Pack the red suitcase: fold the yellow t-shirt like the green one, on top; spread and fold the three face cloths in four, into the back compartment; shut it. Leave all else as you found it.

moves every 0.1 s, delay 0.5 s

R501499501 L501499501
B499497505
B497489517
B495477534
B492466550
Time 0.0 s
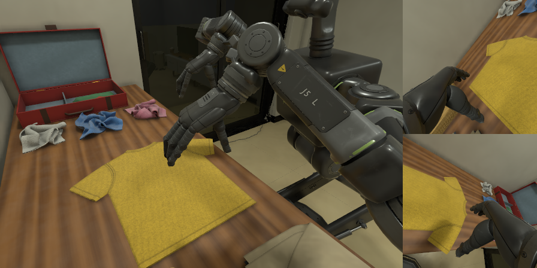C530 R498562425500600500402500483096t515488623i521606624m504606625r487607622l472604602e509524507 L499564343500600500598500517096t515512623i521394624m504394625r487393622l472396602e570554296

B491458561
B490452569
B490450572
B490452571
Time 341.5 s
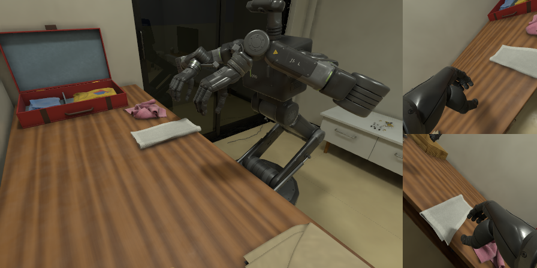C530 R480590484480595476441469426045t515517625i521577626m504577625r488578621l472579609e476575585 L507569407490600498597510520034t515478624i521429626m504429625r487428622l472426609e605550388

R517516489492506508500
R515518490491507509500e513526481
R511519493490508510500e514524487
R507520496490507511500e514522494
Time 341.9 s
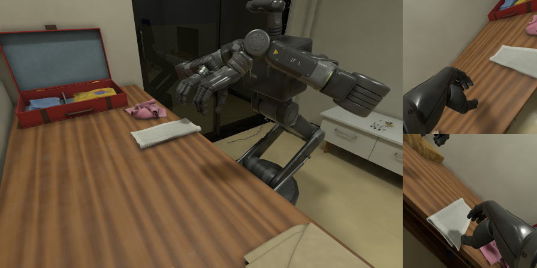C530 R487594479472591470439459432045t515517625i521577626m504577625r488578621l472579609e477583576 L507569407490600498597510520034t515478624i521429626m504429625r487428622l472426609e605550388

R504520498490507512500e515522498
R502521499491507512500e515520499
R500521499491507512500e514518498
R498522498491507511500e513516497
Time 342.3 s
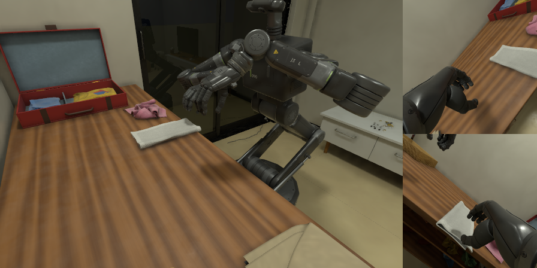C530 R492599474462585464439448441045t515517625i521577626m504577625r488578621l472579609e481594567 L507569407490600498597510520034t515478624i521429626m504429625r487428622l472426609e605550388

R493520494493506509500
R489516492495504507500
R491513494
R496511498
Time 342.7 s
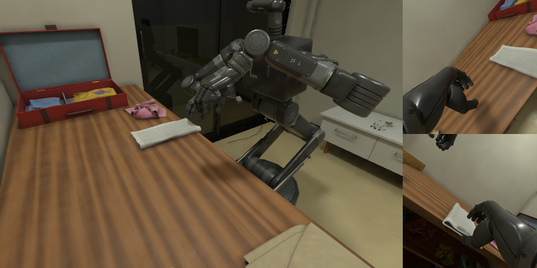C530 R494608472444572458443430456045t515517625i521577626m504577625r488578621l472579609e487602566 L507569407490600498597510520034t515478624i521429626m504429625r487428622l472426609e605550388

R500506501
R502503503
R504500504
R505500504
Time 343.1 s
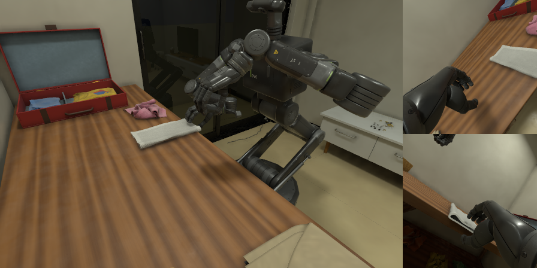C530 R491616469432559457450420468045t515517625i521577626m504577625r488578621l472579609e491607564 L507569407490600498597510520034t515478624i521429626m504429625r487428622l472426609e605550388

R505499504
R505498504m499499500
R504495504i500498499m499498500
R502492502
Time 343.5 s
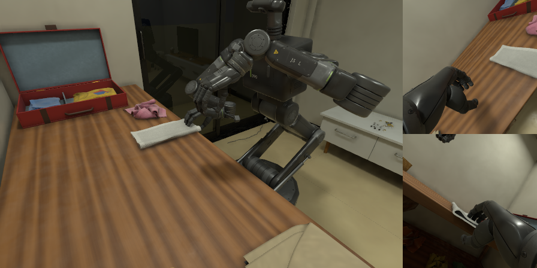C530 R491619469432558456451419469045t515517625i521577626m504578625r488578621l472579609e492608564 L507569407490600498597510520034t515478624i521429626m504429625r487428622l472426609e605550388

R496488499e495494496
R492486496e493492494
R491486495i500501501m501501500
R494488496
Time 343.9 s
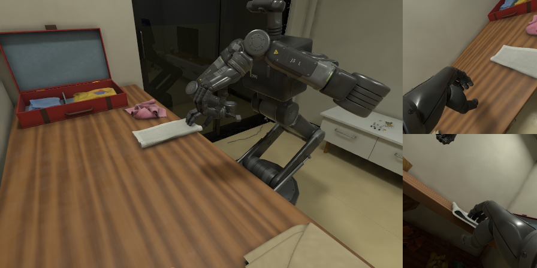C530 R492619470432558456451419469046t515517625i521578626m504578625r488578621l472579609e493609565 L507569407490600498597510520034t515478624i521429626m504429625r487428622l472426609e605550388

R496488498
R498489500
R499492501
hold
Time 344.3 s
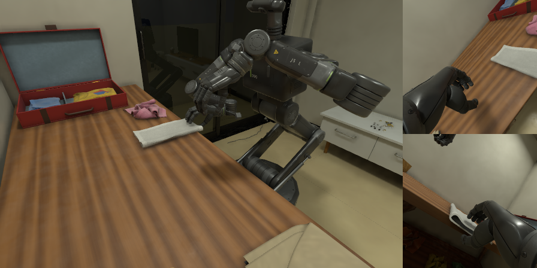C530 R491615470432558456451419468044t515517625i521576625m503576625r488578621l472579609e491607564 L507569407490600498597510520034t515478624i521429626m504429625r487428622l472426609e605550388

hold
hold
hold
hold
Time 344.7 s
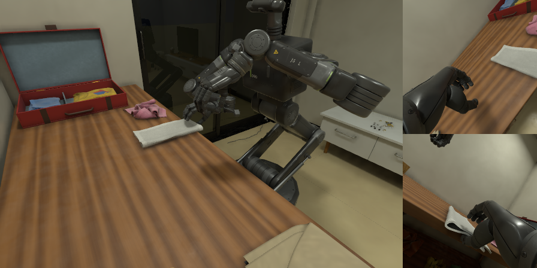C530 R490611468432559456451419468045t515517625i521577626m504577625r488578621l472579609e490606563 L507569407490600498597510520034t515478624i521429626m504429625r487428622l472426609e605550388

R499500502
hold
R499499502
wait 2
R501500501t500505500i500494500m500495500r500495500l500496500
R501500502
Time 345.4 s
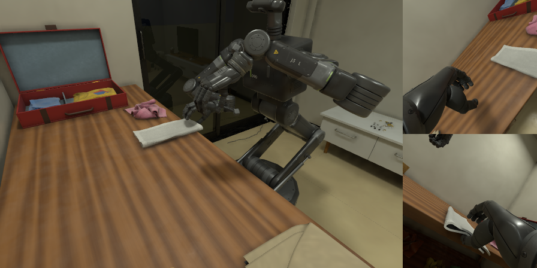C530 R489610468432558456451419468045t515517625i521577626m504577625r488578621l472579609e490606563 L507569407490600498597510520034t515478624i521429626m504429625r487428622l472426609e605550388

R501501502t500505500i500494500m500495500r500495500l500496500
R501500502t500505500i500494500m500495500r500495500l500496500
R501501501t500505500i500494500m500495500r500495500l500496500
R501500501t500505500i500494500m500495500r500495500l500496500
R501500501t500505500i500493500m500495500r500495500l500495500
R501500502t500505500i500493500m500495500r500495500l500495500
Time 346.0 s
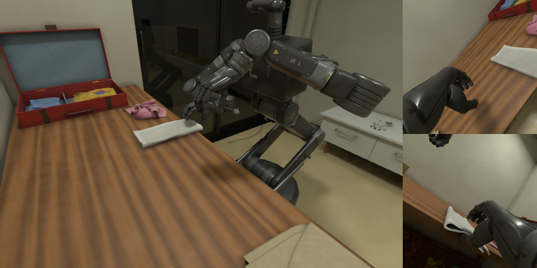C530 R489611468432559456451419468038t515520625i521573626m504574625r488574622l472577609e490606563 L507569407490600498597510520034t515478624i521429626m504429625r487428622l472426609e605550388

R501501502t500505500i500493500m500495500r500495500l500495500
R501501502t500505500i500493500m500495500r500495500l500494500
Rt500505500i500493500m500495500r500495500l500494500
R501500502t500505500i500493500m500495500r500495500l501494500
